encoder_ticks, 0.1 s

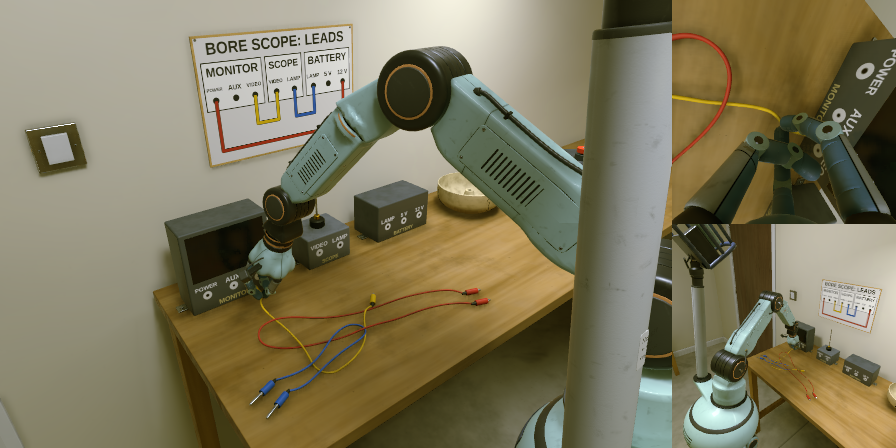R joints -18 42 88 4 22 20, 595 219 45, 31 17 -93, 95 -13 29, 12, tips 0 28 100, 7 0 143, -8 1 144. Torso joints 271. Base. Camera -180 545 629, 74 -50 -45, -57 -82 -3
1842,2525,3049,2088,2298,2279,12,0,28,100,7,0,143,-8,1,144,271,0,0,2048

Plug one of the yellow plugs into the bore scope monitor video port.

1844,2525,3051,2097,2291,2269,11,0,27,100,-8,-1,135,5,-1,137,271,0,0,2048
